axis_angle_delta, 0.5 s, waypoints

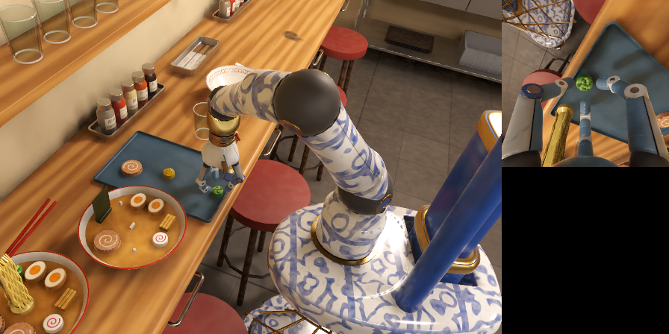R 374 -123 923, 1 -1 -100, 97 -23 1, 39, tips 0 -28 146, 24 14 146, -23 13 146. Base. Camera 324 642 1721, -3 -72 -69, -99 -7 11

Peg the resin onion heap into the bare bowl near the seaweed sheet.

position: 0.8 0.0 -1.4; rotation: -0.12 0.98 0.16 0.2; gripper: 3.4; thumb: 0.0 0.1 0.1; index: -0.1 0.0 0.1; middle: 0.0 0.0 0.0
base: 0.0 0.0 0.0
